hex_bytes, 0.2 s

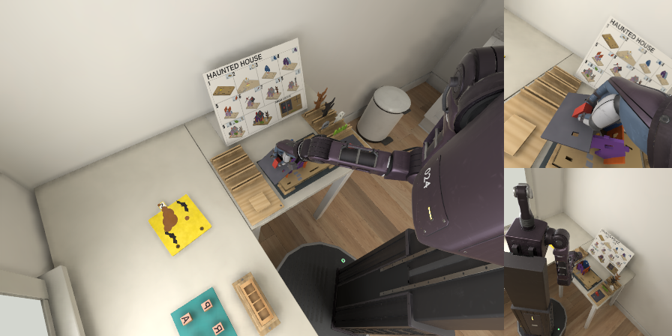R 113 786 493, -21 97 -7, -52 -6 85, 4, tips 12 27 104, 14 51 105, 5 38 53, -8 35 48, -18 35 43. Base. Camera 921, 3 86 51, 100 -3 0

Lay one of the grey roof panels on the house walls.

7128AC7518366A07EFFFF80080080080E7F98018008008007F480B7F57FD80C802800800800
